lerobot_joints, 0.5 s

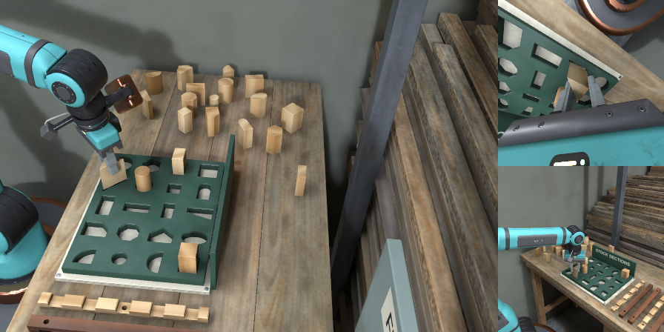R joints 17 -26 125 6 77 -60, 400 -77 75, 9 8 -99, -67 74 0, 27. Camera 695 -863 791, 0 75 -67, 100 3 4
{"j1.pos": 16.7, "j2.pos": -25.5, "j3.pos": 125.3, "j4.pos": 6.2, "j5.pos": 76.7, "j6.pos": -60.0, "grip.pos": 25}

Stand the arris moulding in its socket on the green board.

{"j1.pos": 16.6, "j2.pos": -25.4, "j3.pos": 126.8, "j4.pos": 6.2, "j5.pos": 75.1, "j6.pos": -60.1, "grip.pos": 0}
